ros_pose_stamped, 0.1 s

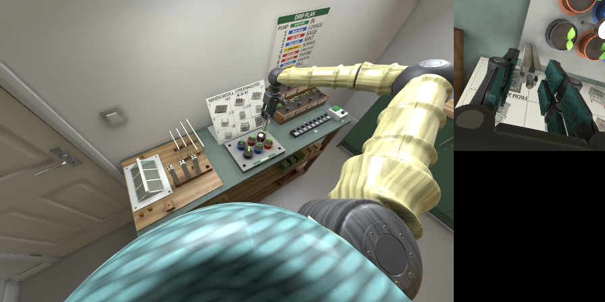R 700 -575 1030, 0 0 -100, -7 100 0, 38. Base. Head -25 53. Camera 118 -33 1665, 54 -25 -80, -42 -91 0
pose: {position: {x: 0.6999, y: -0.5749, z: 1.0296}, orientation: {x: 0.034, y: -0.999, z: -0.002, w: 0.000}}
gripper: {position: 0.0376}
base: {forward: 0.0000, left: 0.0000, turn_left: 0.000}
head: {pan: -0.436, tilt: 0.926}

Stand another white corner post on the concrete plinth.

pose: {position: {x: 0.6977, y: -0.5670, z: 1.0669}, orientation: {x: 0.034, y: -0.999, z: -0.002, w: 0.001}}
head: {pan: -0.433, tilt: 0.925}
